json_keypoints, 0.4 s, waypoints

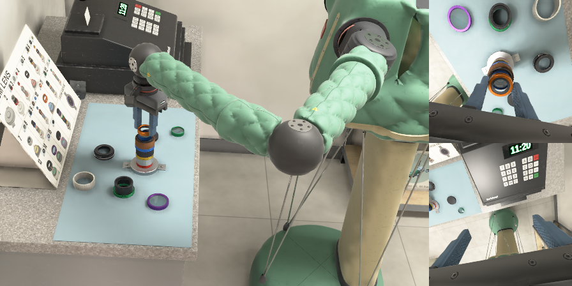R 637 -88 471, 0 0 -100, 0 -100 0, 110. L 662 381 136, 0 0 -100, 83 -56 0, 41. Camera 501 1866 1214, -2 -80 -60, -100 -4 8
{"right": {"points": [637.3, -87.7, 590.8, 637.1, -23.0, 470.7, 637.1, -153.0, 471.0]}, "left": {"points": [661.5, 381.0, 256.1, 686.7, 364.3, 136.1, 636.3, 398.5, 136.2]}}

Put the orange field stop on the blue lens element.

{"right": {"points": [637.1, -88.4, 590.9, 637.0, -23.5, 470.8, 637.0, -153.5, 470.9]}, "left": {"points": [661.7, 381.1, 246.7, 685.8, 365.1, 126.7, 637.5, 397.8, 126.8]}}
